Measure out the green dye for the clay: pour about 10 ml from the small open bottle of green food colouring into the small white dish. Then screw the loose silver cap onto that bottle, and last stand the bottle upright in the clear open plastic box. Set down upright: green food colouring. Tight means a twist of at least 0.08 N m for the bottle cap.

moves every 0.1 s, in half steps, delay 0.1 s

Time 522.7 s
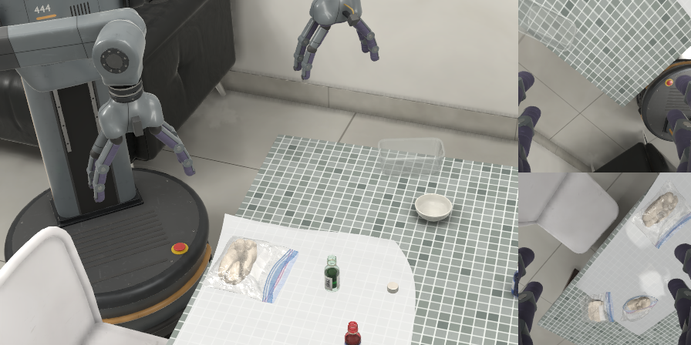C537 R437736572500600500593500537151t522413676i522587676m478587676r478413676e335685605 L537747688500600500407500463151t522588676i522412676m478412676r478588676e504726781

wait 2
L499500498
L500502497500502500500
L499504496500504500500
L500504493498504501500
L498506491497504500500e501508494
L499508488497506500500e501514494
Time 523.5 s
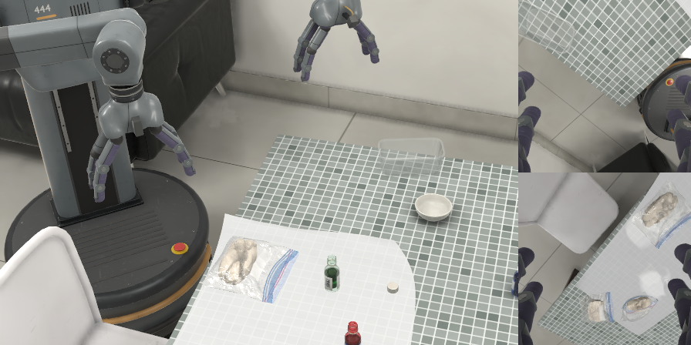C537 R437736572500600500593500537151t522413676i522587676m478587676r478413676e335685605 L537748687500600500406499465151t522588676i522412676m478412676r478588676e504726781

L498510487497508500500e502508493
L499510486497510500500e502506493
L499510483497510500500e504506489
L497512480497510500500e504510489
L496516478497512500500e503512490
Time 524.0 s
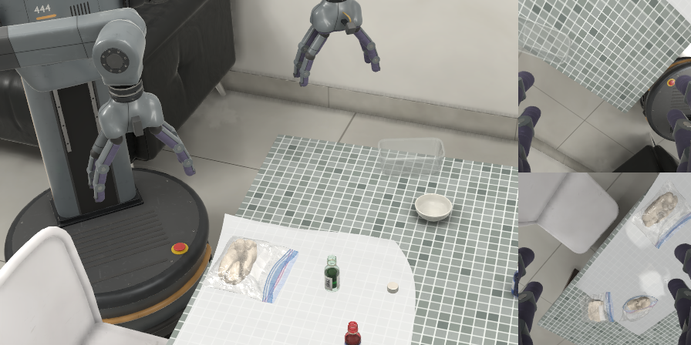C537 R437736572500600500593500537151t522413676i522587676m478587676r478413676e335685605 L537751683500600497404499473151t522588676i522412676m478412676r478588676e505729779

L496516475496514498500e503510490
L496516475494516499500e503512488
L495516474494516499500e503514488
L495516471496516498500e505512486
L493516468496518498500e507510482
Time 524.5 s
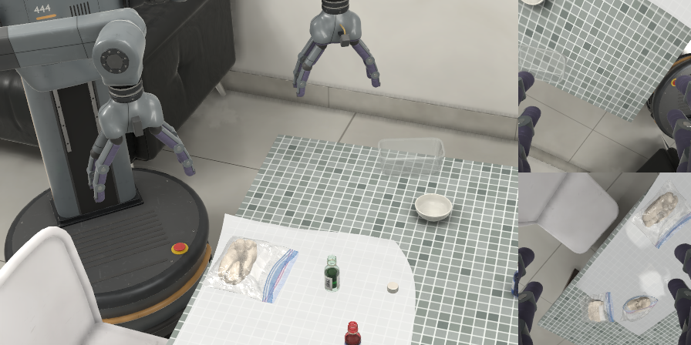C537 R437736572500600500593500537151t522413676i522587676m478587676r478413676e335685605 L536755676500600494401499487151t522588676i522412676m478412676r478588676e506732776

L492516466494520499500e505512484
L491518464493520498500e503514485
L491518462495522496500e505514481
L491516462495522496500e505512481
L490516460494522495500e505512481
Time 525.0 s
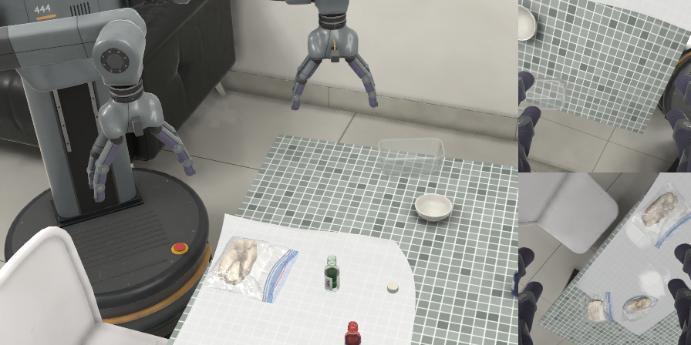C537 R437736572500600500593500537151t522413676i522587676m478587676r478413676e335685605 L534760666500599490400501506151t522588676i522412676m478412676r478588676e508735770

L489518458494524495500e505512481
L487516457494526495500e506512478
L486514455494526492500e505512476
L483514455494526492500e506508475
L483514455494528492500e506510478
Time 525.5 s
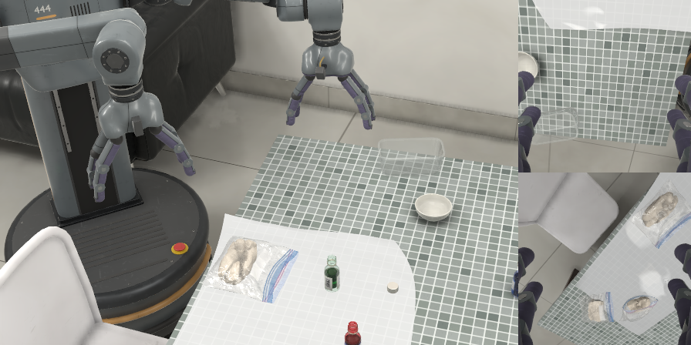C537 R437736572500600500593500537151t522413676i522587676m478587676r478413676e335685605 L531765654503599485405507530151t522588676i522412676m478412676r478588676e510737764

L485514454494528492500e506510475
L484512452494530492500e506508475
L482510453494530489500e505506476
L480510455494530489500e505506476
L480510455494530489500e505506476
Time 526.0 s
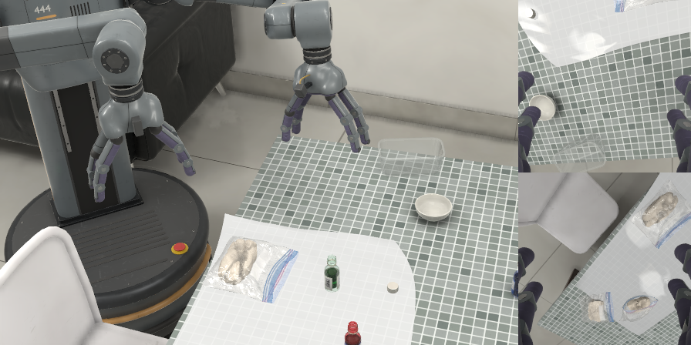C537 R437736572500600500593500537151t522413676i522587676m478587676r478413676e335685605 L527769641506598480418517555151t522588676i522412676m478412676r478588676e512737757

L480510455496530488500e506504475
L480508455495532486500e506502475
L482506456495532486500
L480506457495530486500
L481506459496530485500e506492478
